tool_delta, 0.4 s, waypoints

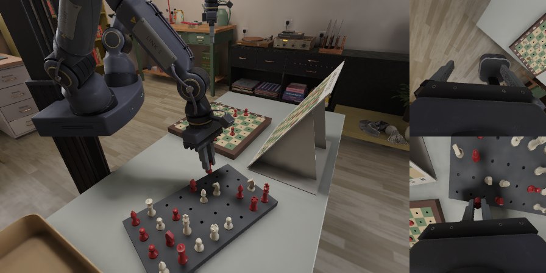R 2 391 465, 14 99 -11, -61 0 -79, 15. L 31 179 1184, 0 100 0, -2 0 -100, 110. Base. Camera 468, -1 55 84, 100 2 0

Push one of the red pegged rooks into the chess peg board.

R486353482500500500485 L500499500500500500500 B500500500
